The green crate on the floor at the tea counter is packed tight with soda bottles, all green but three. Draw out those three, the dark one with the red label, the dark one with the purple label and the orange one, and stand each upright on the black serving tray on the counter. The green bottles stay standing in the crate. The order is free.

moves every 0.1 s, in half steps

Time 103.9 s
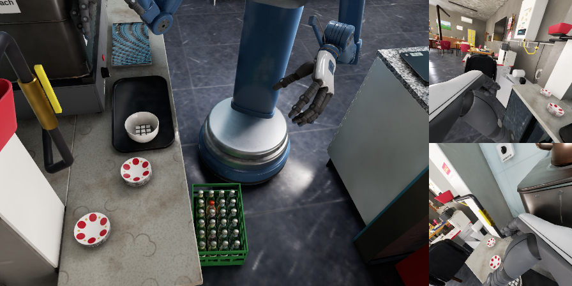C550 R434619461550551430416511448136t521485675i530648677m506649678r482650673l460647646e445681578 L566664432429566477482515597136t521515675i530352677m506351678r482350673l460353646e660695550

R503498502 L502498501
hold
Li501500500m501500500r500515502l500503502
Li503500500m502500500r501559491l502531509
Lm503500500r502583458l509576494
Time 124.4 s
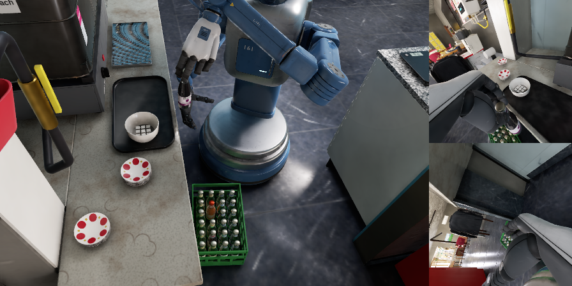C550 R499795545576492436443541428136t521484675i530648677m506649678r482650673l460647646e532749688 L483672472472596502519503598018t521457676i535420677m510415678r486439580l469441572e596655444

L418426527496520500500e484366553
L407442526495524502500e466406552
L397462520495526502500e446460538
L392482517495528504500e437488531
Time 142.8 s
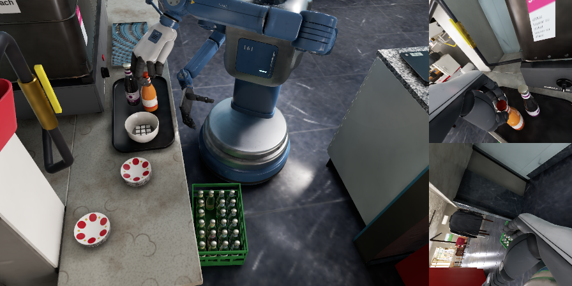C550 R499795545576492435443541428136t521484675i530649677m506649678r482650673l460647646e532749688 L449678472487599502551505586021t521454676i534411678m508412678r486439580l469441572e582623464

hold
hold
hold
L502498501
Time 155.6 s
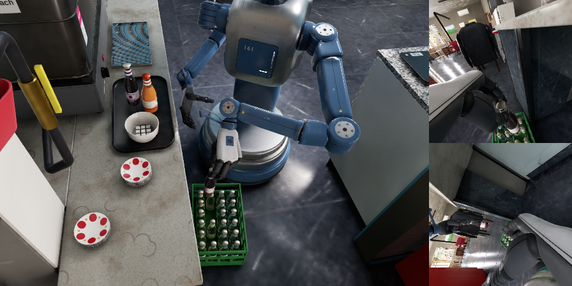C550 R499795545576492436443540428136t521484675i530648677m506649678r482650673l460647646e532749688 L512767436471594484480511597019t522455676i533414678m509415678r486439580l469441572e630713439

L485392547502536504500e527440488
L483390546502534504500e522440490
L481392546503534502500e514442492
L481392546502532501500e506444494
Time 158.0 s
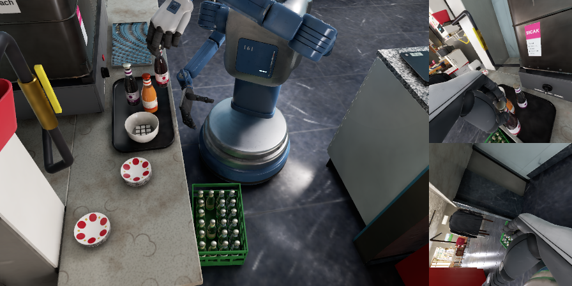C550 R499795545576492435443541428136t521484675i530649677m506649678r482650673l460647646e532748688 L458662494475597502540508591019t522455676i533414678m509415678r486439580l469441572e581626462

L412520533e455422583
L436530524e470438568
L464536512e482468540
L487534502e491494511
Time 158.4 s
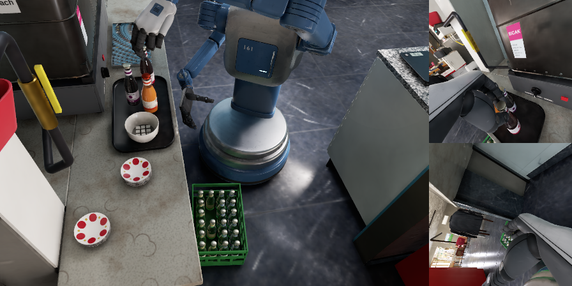C550 R499795545576492435443541428136t521484675i530648677m506649678r482650673l460647646e532749688 L443670499475597501540510591019t521455676i533414678m509415678r486439580l469441572e574614476

L501528498
L503516499
hold
hold
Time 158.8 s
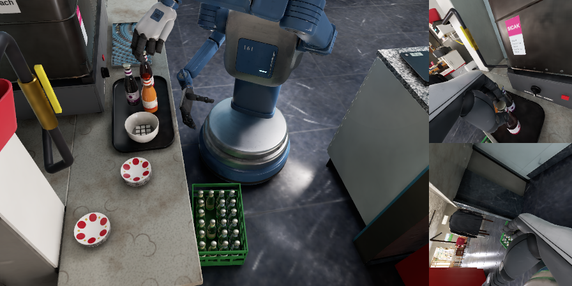C550 R499795545576492435443541428136t521484675i530648677m506649678r482650673l460647646e532748688 L443673499474597501540510591019t521455676i533414678m509415678r486439580l469441572e573615475

hold
L504496500
hold
hold
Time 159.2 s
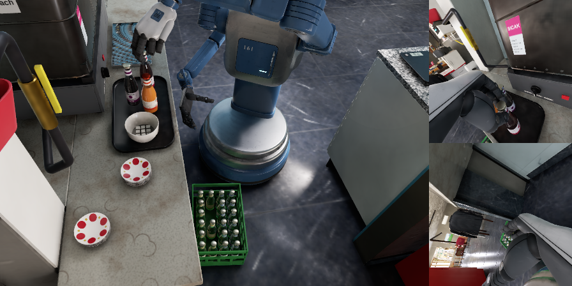C550 R499795545576492435443541428136t521484675i530648677m506649678r482650673l460647646e532748688 L443673499474597500540510591019t521455676i533414678m509415678r486439580l469441572e573615475

L506496501
hold
hold
hold
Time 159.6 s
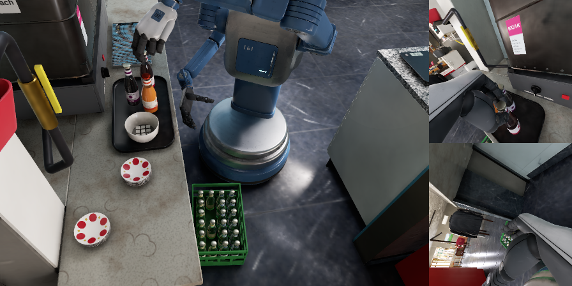C550 R499795545576492435443541428136t521484675i530648677m506649678r482650673l460647646e532748688 L443673499474597500540510591019t521455676i533414678m509415678r486439580l469441572e574615475

L503496502
L503500502
L503506502
L504508500
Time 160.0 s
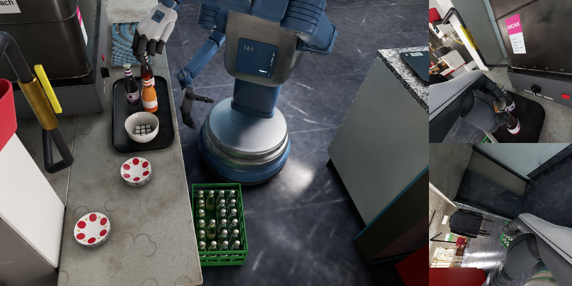C550 R499795545576492435443541428136t521484675i530648677m506649678r482650673l460647646e532748688 L443675499474597500540511591019t521455676i533414678m509415678r486439580l469441572e573615475

L503508502
L502506501
L502508501
L503508502
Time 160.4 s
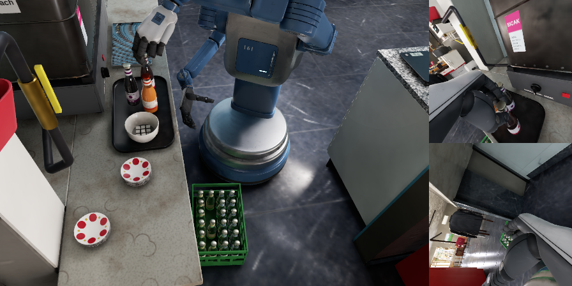C550 R499795545576492435443540428136t521484675i530648677m506649678r482650673l460647646e532748688 L443676499474596500540511591019t521455676i533414678m509415678r486439580l469441572e573616474

L503496502
hold
hold
hold
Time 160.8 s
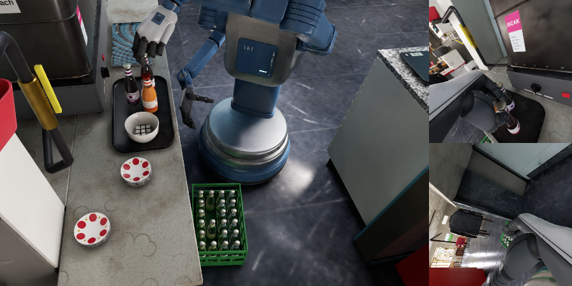C550 R499795545576492435443541428136t521484675i530648677m506649678r482650673l460647646e532749688 L443676499474597500540510591019t521455676i533414678m509415678r486439580l469441572e573616474

hold
hold
Lt501481495i499511497m500509496
Lt500501500i500501500m500501500
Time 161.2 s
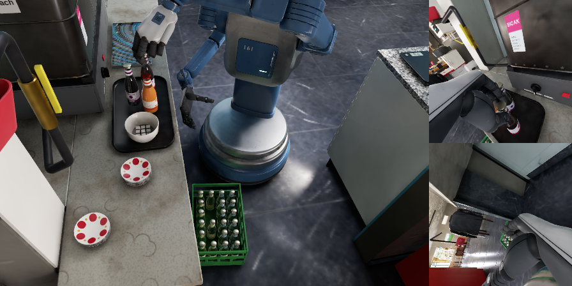C550 R499795545576492435443541428136t521484675i530648677m506649678r482650673l460647646e532748688 L443676499474597500540510591020t521456676i534415678m509415678r486439580l469441572e573616474

Li500499500m500499500
hold
Lt500499500i499499500m500499500
L502498501t500500499i499499500m500499500
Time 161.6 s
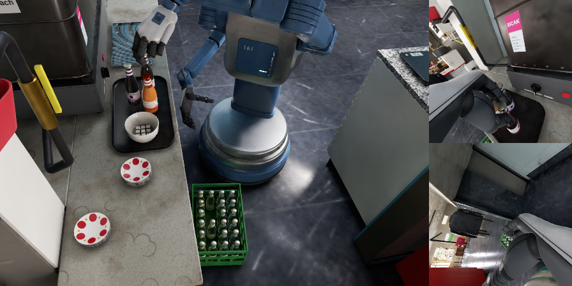C550 R499795545576492435443541428136t521484675i530649677m506649678r482650673l460647646e532748688 L443676499474597501540510591024t521458676i533413678m509413678r486439580l469441572e573616474

Lt500504500i500495500m500495500r500500501l500500501
Lt501506499i500492499m500491499r500500504l500500504
Lt501504500i501494499r500503508l500501505
Lt500500501i500498500m500497500r500502505l501503507
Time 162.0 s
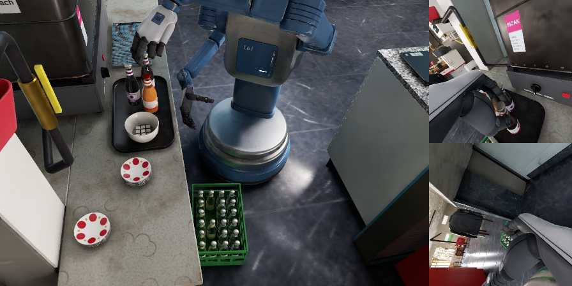C550 R499795545576492435443541428136t521484675i530649677m506649678r482650673l460647646e532748688 L443676499474597500540510591037t521463676i533405677m509405677r486441586l469442577e573616474

L503492502t500502501i500497501m500497501r500503507l501502504
L503482502r500502506
L504464500m500498500l500500502e506476517
L504444500r500500503l500500502e515452534
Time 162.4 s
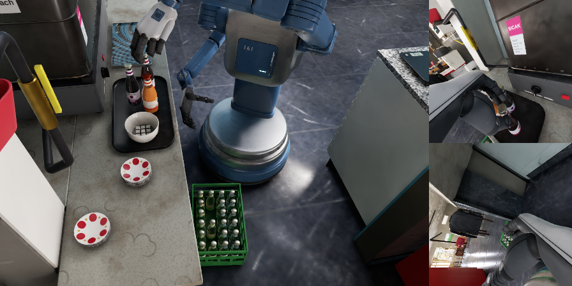C550 R499795545576492435443541428136t521484675i530649677m506649678r482650673l460647646e532749688 L443672499474597501540510591041t521464677i533403678m509402678r486443592l469443581e574614475

L522432494499500502500l501500502e533452523
L553430484500500504500l501500502e560466495
L584446469501500507500t500503500i500497500m500497500e588480470
L603464464501500507500t500506500i500494500m500494500l500501501e604488458
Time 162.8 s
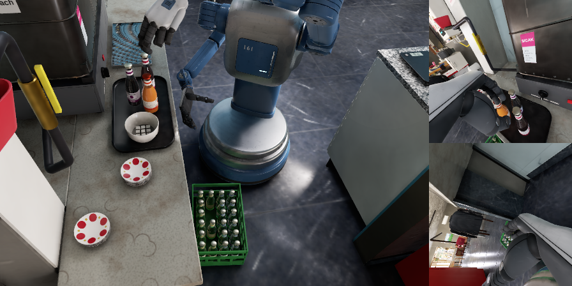C550 R499795545576492436443540428136t521484675i530648677m506649678r482650673l460647646e532749688 L455659495470596500540512591044t521466677i533401678m509400678r486443594l469443583e586606476

L604480467501500507500t500509500i500491500m500491500l500501501e602498459
L592488472502500505500t500507500l501501501e591502464
L569494479501500503500
L546496487
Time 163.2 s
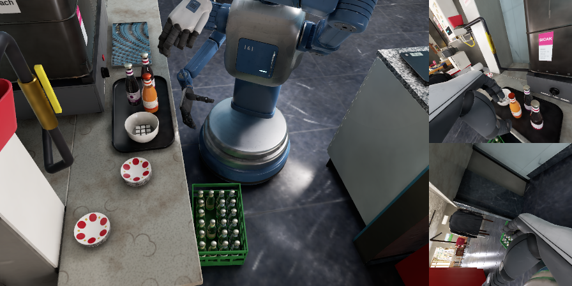C550 R499795545576492435443540428136t521484675i530648677m506649678r482650673l460647646e532748688 L472657489466594500539514591060t521474677i533393679m509393678r486443594l470445584e606606468

L526498494501500498500
hold
hold
L502500501500500500500
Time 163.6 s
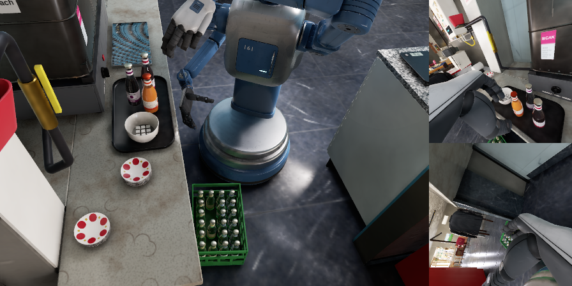C550 R499795545576492436443541428136t521484675i530648677m506649678r482650673l460647646e532749688 L473657488466594501539513591060t521474677i533393679m509393678r486443594l470445584e609607467

hold
hold
hold
hold
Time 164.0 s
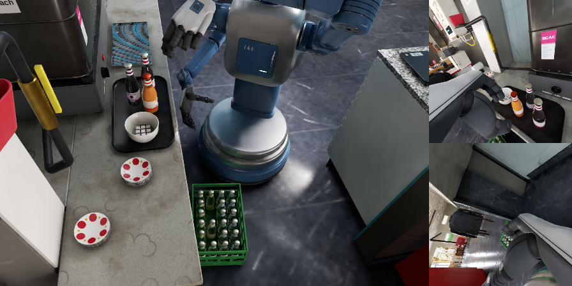C550 R499795545576492436443541428136t521484675i530648677m506649678r482650673l460647646e532749688 L474657488466594501539513591060t521474677i533393679m509393678r486443594l470445584e609607467

hold
hold
hold
hold
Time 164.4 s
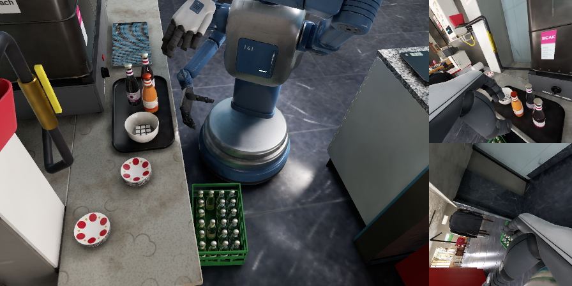C550 R499795545576492436443541428136t521484675i530648677m506649678r482650673l460647646e532748688 L474657488466594500539513591060t521474677i533393679m509393678r486443594l470445584e609607467

hold
hold
hold
hold
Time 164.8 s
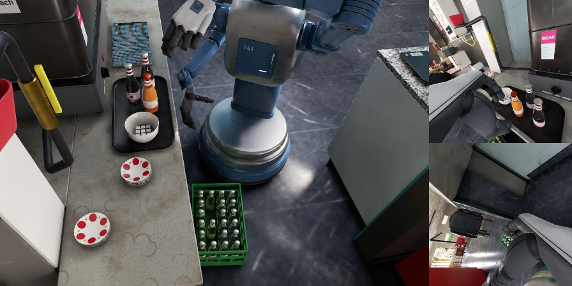C550 R499795545576492436443541428136t521484675i530648677m506649678r482650673l460647646e532748688 L473657488466594500539513591060t521474677i533393679m509393678r486443594l470445584e609607467

hold
hold
hold
hold
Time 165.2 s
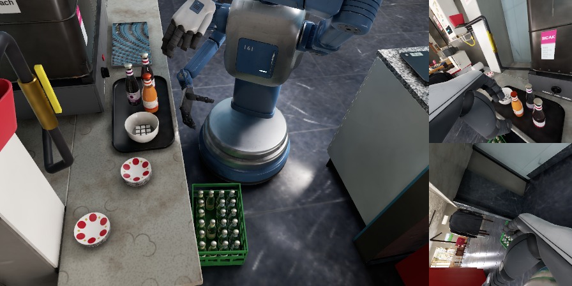C550 R499795545576492436443541428136t521484675i530648677m506649678r482650673l460647646e532748688 L473657488466594500539513591060t521474677i533393679m509393678r486443594l470445584e609607467

done
